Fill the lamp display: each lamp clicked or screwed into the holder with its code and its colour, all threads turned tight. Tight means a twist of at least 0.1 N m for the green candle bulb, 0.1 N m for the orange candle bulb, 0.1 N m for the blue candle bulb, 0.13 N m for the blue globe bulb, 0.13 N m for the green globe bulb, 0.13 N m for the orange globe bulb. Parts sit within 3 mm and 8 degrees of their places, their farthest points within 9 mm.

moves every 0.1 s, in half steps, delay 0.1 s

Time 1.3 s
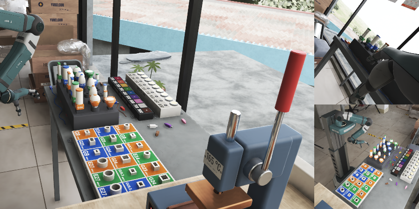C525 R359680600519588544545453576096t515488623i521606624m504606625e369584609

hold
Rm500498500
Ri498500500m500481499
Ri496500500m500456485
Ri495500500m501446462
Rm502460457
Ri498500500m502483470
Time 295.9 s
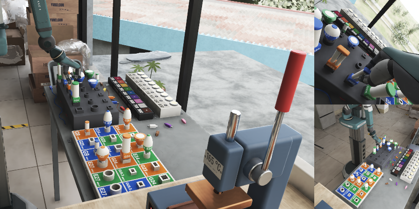C525 R408653623500600500591500541000t515536624i516555625m506544573e363515598

R500500500t502516494i503486494m500500497
R500488500t502516494m500500497
R500474500t501515495i502486494m500500497
R498454501m500500497
R498436501m500500497
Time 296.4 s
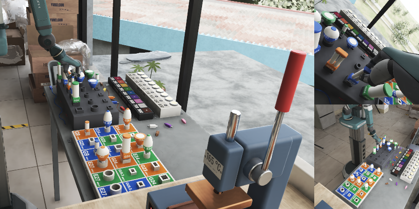C525 R409648623500600500591500541000t515538624i516555625m506544568e360511597

R500418500
R502408499t502515495m500500497
R504408500
R509414500
R513438499499502503500m500501498
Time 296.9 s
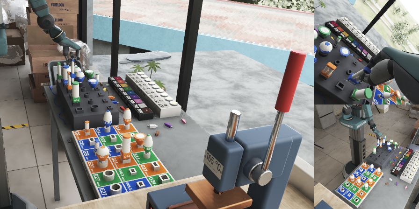C525 R409624623501600500591500541000t515538624i516555625m506544565e345495590

R518462499
R513482499500502500500
hold
R500500500
hold
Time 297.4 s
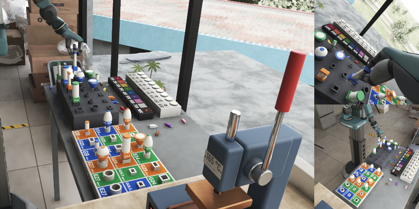C525 R412619623500600500592500540000t515538624i516555625m506545563e343493588

hold
B505500500
B515500500
B526500500
B536500500
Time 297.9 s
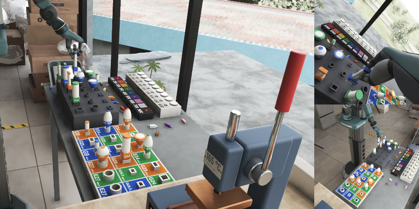C525 R414619618500600500592500540000t515538624i516555625m506545563e345493583

B545500500
B553500500
B558500500
B563500501
B566500501
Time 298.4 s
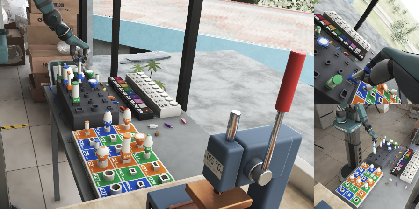C525 R426619591500600500592500540000t515538624i516555625m506545563e357493557

B568500500
B567500500
B565500500
B561500500
B556500500
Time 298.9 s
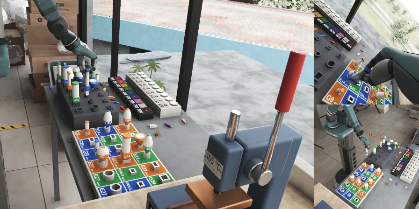C525 R441619559500600500592500540000t515538624i516555625m506545563e372493524

B549500501
B540500501
B530500500
B520500500
B510500500
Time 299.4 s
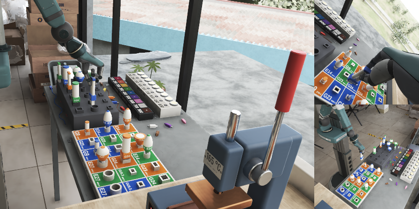C525 R450619541500600500591500540000t515538624i516555625m506545563e380493507

hold
hold
hold
hold
Rt503515495
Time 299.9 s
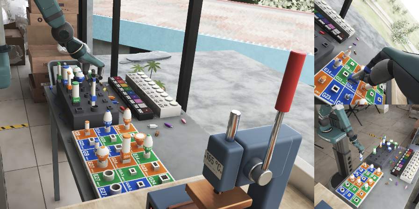C525 R450619541500600500591500540000t515538624i516555625m506545563e381493506

hold
hold
R497524499
R498554497
R498582497
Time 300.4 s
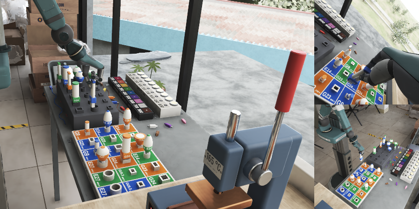C525 R449625540500600500591500540000t515538624i516555625m506545563e384496508

R499600498
R497608499
R497602499
R499588498
R499572498
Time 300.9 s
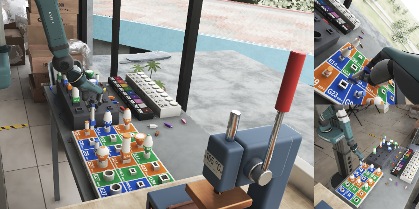C525 R449652540499600500592501540000t515538624i516555625m506545563e401514515

R499550498
R497530499
R500514500
R500504500
hold
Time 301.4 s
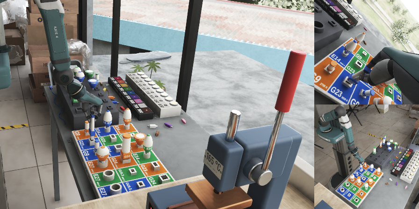C525 R449660540500600500592500540000t515538624i516555625m506545563e405521517

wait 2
R499500498
R499502498
R499506498
R499508498
R500510500
R500510500
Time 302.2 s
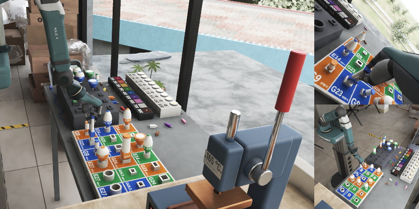C525 R449661540500600500592500540000t515538624i516555625m506545563e406523517

R500508500
R500508500
R500510500
R500510500
R500508500
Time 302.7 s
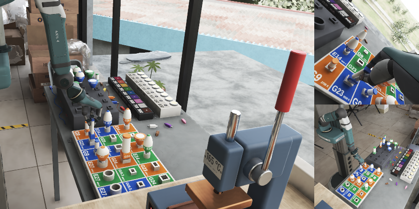C525 R449664540500600500592500540000t515538624i516555625m506545563e407525517

R499508498
R499510498
R497510499
R497508499500500500500
hold
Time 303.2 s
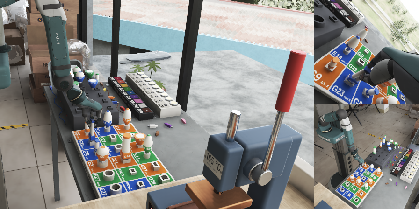C525 R449665540500600500592500540000t515538624i516555625m506545563e408526518

R500506500
hold
R500504500
R500498500
R500496500
R500496500
hold
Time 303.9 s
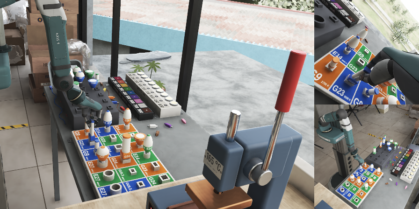C525 R449665540500600500592500540000t515538624i516555625m506545563e408526517

hold
R500498500t501508498i501493498
R500500500t500501500i500500501
R500498500t500498500i500502500
R500494500t500496499i499504499
R500480500t500490499i499511499m500500502
R497462499t500480499i499519500m500497504
R497436499t500484500m500499507
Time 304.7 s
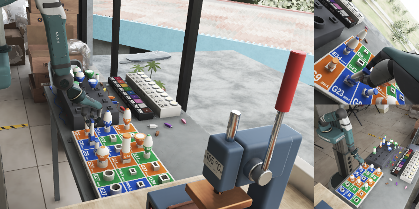C525 R449662540500600500592500540010t515530624i515563625m506545564e406522517

R498418501t500492500i500508500m500500506
R494412506m500501506
R489418509500498500500m500500504
R484442511500496500500m500500503
R482468512498496501500
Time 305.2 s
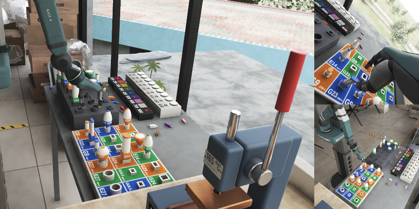C525 R448641541501600500591499541027t515518624i515575625m506544573e394505513

R488486511
R496496505500498500500
R498500501500500500500
hold
R500500500
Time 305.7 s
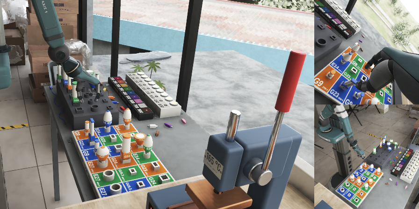C525 R445638542500600500590500543027t515518624i515575625m506544574e392504513

B496500500
B488500500
B480500500
B472500500
B464500500
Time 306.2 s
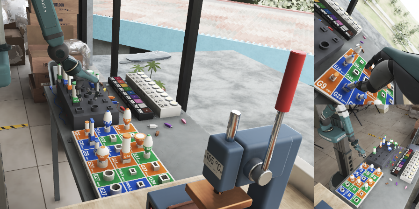C525 R442638550500600500590500543027t515518624i515575625m506544574e389504520

B457500499
B451500499
B445500500
B440500500
B435500499
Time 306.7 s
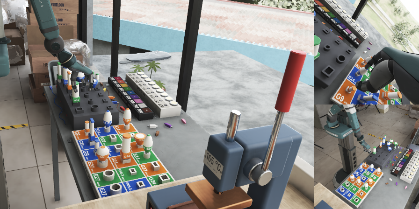C525 R432638571500600500590500543027t515518624i515575625m506544574e380504538

B432500499
B430500500
B429500500
B428500499
B430500499
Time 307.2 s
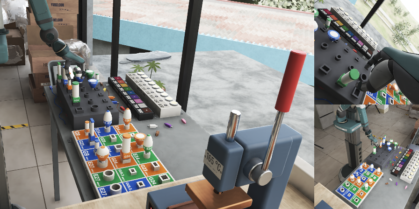C525 R415638608500600500590500543027t515518624i515575625m506544574e361504579

B431500499
B434500500
B437500500
B442500500
B447500499
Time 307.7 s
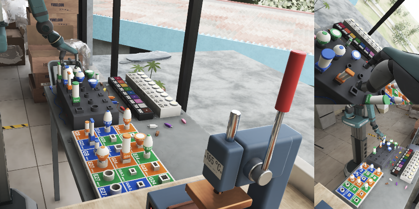C525 R400638640500600500591500542027t515518624i515575625m506544574e347504611

B454500499
B460500500
B467500500
B475500500
B483500500
